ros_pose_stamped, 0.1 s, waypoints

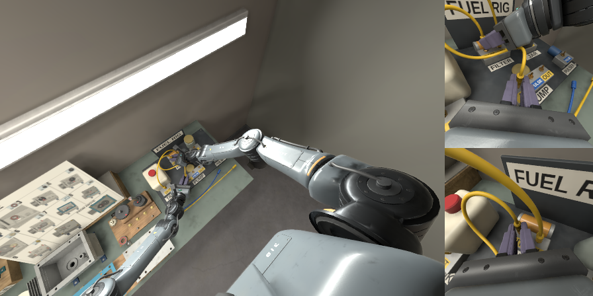R 645 -27 59, 65 46 -60, 57 -82 0, 13. L 497 -13 57, 62 -63 -46, -71 -70 0, 13. Base. Camera 205 -40 919, 31 -27 -91, -67 -75 0
right_pose: {position: {x: 0.6449, y: -0.0273, z: 0.0593}, orientation: {x: -0.854, y: -0.268, z: -0.425, w: 0.135}}
right_gripper: {position: 0.0127}
left_pose: {position: {x: 0.4972, y: -0.0132, z: 0.0569}, orientation: {x: 0.790, y: -0.330, z: 0.477, w: 0.199}}
left_gripper: {position: 0.0129}
base: {forward: 0.0000, left: 0.0000, turn_left: 0.000}

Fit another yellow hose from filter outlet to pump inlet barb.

right_pose: {position: {x: 0.6443, y: -0.0271, z: 0.0563}, orientation: {x: -0.855, y: -0.269, z: -0.423, w: 0.134}}
right_gripper: {position: 0.0000}
left_pose: {position: {x: 0.4971, y: -0.0133, z: 0.0541}, orientation: {x: 0.793, y: -0.332, z: 0.471, w: 0.197}}
left_gripper: {position: 0.0000}
base: {forward: 0.0002, left: 0.0004, turn_left: 0.000}
